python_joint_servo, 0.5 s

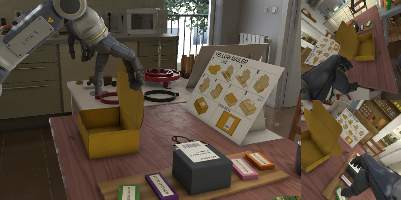R joints 10 24 10 104 14 -95 -25, 500 -278 1015, 0 0 -100, 98 17 0, 83, tips 15 -3 124, 21 96 126, 4 95 125, -13 96 121, -28 97 106. L joints 24 39 -5 80 39 -106 -64, 522 260 1005, -2 3 -100, -50 87 3, 47, tips 15 -16 124, 21 -78 125, 4 -78 125, -13 -78 122, -28 -80 110. Torso joints 683. Base. Camera 258 -1012 1219, 40 87 -30, 91 -41 1
right.servo_j([0.177, 0.423, 0.179, 1.822, 0.240, -1.665, -0.442])
right.gripper.move(0.083)
right.move_thumb(0.015, -0.003, 0.124)
right.move_index(0.021, 0.096, 0.126)
right.move_middle(0.004, 0.095, 0.125)
right.move_ring(-0.013, 0.096, 0.121)
right.move_little(-0.028, 0.097, 0.106)
left.servo_j([0.411, 0.678, -0.086, 1.388, 0.685, -1.855, -1.118])
left.gripper.move(0.047)
left.move_thumb(0.015, -0.016, 0.124)
left.move_index(0.021, -0.078, 0.125)
left.move_middle(0.004, -0.078, 0.125)
left.move_ring(-0.013, -0.078, 0.122)
left.move_little(-0.028, -0.080, 0.110)
torso.move(0.683)
base.move(0.000, 0.000, 0.000)

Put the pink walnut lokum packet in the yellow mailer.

right.servo_j([0.177, 0.421, 0.179, 1.830, 0.241, -1.669, -0.442])
right.move_ring(-0.013, 0.097, 0.121)
right.move_little(-0.028, 0.096, 0.106)
left.servo_j([0.414, 0.675, -0.086, 1.396, 0.687, -1.859, -1.117])
left.move_index(0.021, -0.077, 0.126)
base.move(0.120, -0.059, 0.067)
